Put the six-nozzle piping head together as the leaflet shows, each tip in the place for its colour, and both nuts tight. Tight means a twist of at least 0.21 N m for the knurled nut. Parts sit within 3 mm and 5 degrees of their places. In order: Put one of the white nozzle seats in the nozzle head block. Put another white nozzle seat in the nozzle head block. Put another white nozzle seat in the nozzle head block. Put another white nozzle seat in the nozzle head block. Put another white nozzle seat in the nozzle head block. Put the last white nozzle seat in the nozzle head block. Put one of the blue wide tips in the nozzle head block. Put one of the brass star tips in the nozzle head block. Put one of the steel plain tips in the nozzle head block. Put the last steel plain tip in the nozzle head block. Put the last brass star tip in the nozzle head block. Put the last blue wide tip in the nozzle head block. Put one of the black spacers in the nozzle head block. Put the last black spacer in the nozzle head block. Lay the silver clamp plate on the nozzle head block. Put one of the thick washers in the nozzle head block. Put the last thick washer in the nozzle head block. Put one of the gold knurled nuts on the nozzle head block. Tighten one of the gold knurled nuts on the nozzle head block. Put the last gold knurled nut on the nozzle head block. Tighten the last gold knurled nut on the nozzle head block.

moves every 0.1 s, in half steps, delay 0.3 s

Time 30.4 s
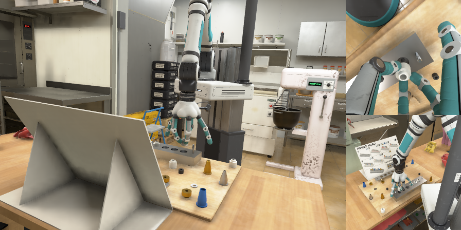C511 R518568470500600500455500411023t500481647i590471645m511516646r489515647l410471644e530419523

hold
R501504502500498500500
R501510502
R500512503502500499500
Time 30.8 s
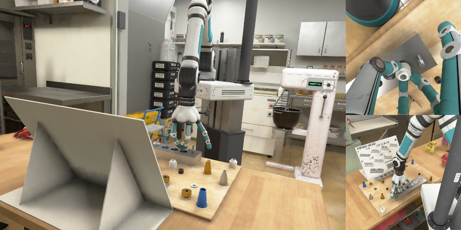C511 R518571470500600500455500411023t500481647i590471645m511516646r489515647l411471645e530420521

R500512503
R500512503
R500510503
hold
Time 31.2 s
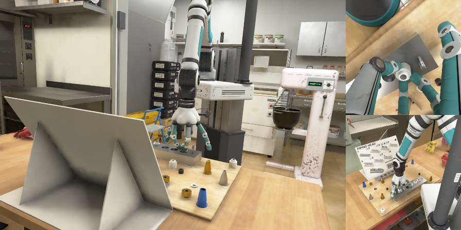C511 R518573470500600501456501410023t500481647i590471645m511516646r489515647l411471645e529422520

hold
Rr505491495
hold
Rt500509496m496495497r504493497
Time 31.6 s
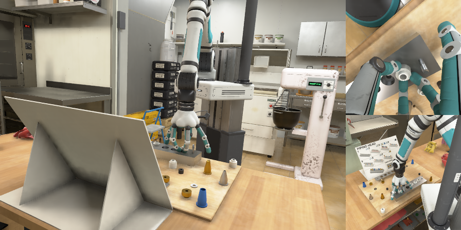C511 R518575470501600501456501410023t500480647i590471645m511516646r489515647l411471645e529423518

R501498502t500503499m499498499r501497499
Rt500499500m500501500r500501500
hold
R500498503t500500499m501501500r500501500
Rt500500499r499501500
R501494502t500497500m502502500r498503500
